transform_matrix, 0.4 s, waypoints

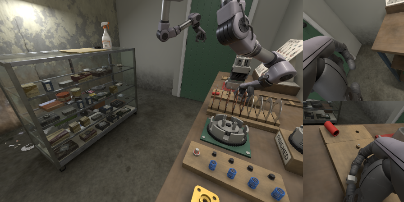R 257 -342 811, -26 -1 -96, 10 99 -4, 8, tips 16 26 108, 22 55 110, 5 43 74, -11 40 66, -27 37 59. L 431 316 1087, 0 0 -100, -100 0 0, 13, tips 15 -27 109, 23 -66 110, 5 -43 74, -11 -40 66, -27 -37 59. Base. Camera -443 -792 1143, 29 84 -46, 95 -33 1
right matrix: -0.959 0.102 -0.265 0.257 0.109 0.994 -0.012 -0.342 0.262 -0.040 -0.964 0.811; gripper: 0.008; thumb: 0.016 0.026 0.108; index: 0.022 0.055 0.110; middle: 0.005 0.043 0.074; ring: -0.011 0.040 0.066; little: -0.027 0.037 0.059
left matrix: 0.003 -1.000 -0.002 0.431 -1.000 -0.003 -0.001 0.316 0.001 0.002 -1.000 1.087; gripper: 0.013; thumb: 0.015 -0.027 0.109; index: 0.023 -0.066 0.110; middle: 0.005 -0.043 0.074; ring: -0.011 -0.040 0.066; little: -0.027 -0.037 0.059
base: 0.000 0.000 0.000

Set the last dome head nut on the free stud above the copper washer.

right matrix: -0.959 0.102 -0.266 0.255 0.111 0.994 -0.018 -0.345 0.262 -0.047 -0.964 0.808; gripper: 0.000; thumb: 0.016 0.032 0.107; index: 0.022 0.050 0.108; middle: 0.005 0.043 0.071; ring: -0.011 0.040 0.063; little: -0.027 0.037 0.056
left matrix: 0.007 -1.000 -0.002 0.430 -1.000 -0.007 0.009 0.315 -0.009 0.002 -1.000 1.087; thumb: 0.015 -0.027 0.108; ring: -0.012 -0.040 0.065; little: -0.027 -0.038 0.059
